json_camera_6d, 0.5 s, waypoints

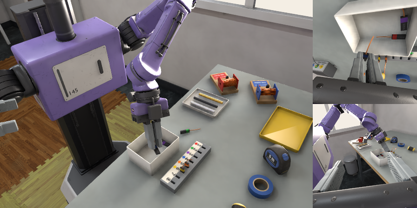R -363 27 650, 91 -22 35, 41 49 -76, 94. L -4 111 733, 15 97 17, 90 -20 38, 11. Camera 1452, -7 -76 -65
{"right": {"position": [-0.363, 0.027, 0.650], "rotation": [0.005, -0.841, -0.541, 0.414, 0.494, -0.764], "gripper": 0.094}, "left": {"position": [-0.004, 0.111, 0.733], "rotation": [-0.404, -0.098, 0.910, 0.903, -0.202, 0.379], "gripper": 0.011}}

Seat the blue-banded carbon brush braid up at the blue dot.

{"right": {"position": [-0.363, 0.027, 0.650], "rotation": [0.005, -0.842, -0.540, 0.414, 0.493, -0.765], "gripper": 0.094}, "left": {"position": [0.055, 0.104, 0.746], "rotation": [-0.979, -0.073, 0.188, 0.198, -0.165, 0.966], "gripper": 0.007}}
